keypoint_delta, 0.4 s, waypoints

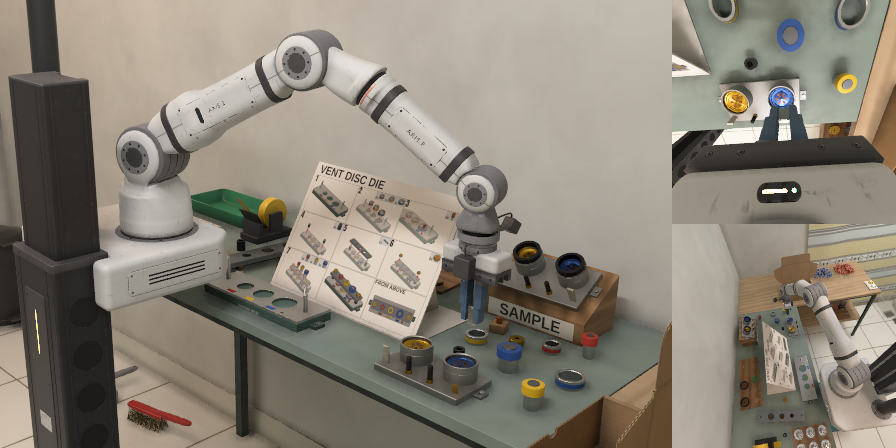R 244 605 1396, -1 100 1, 72 1 -70, 14. Base. Camera 740, 0 30 95, 100 -2 0

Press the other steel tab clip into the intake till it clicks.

R470562443512501489491500509 B500500500
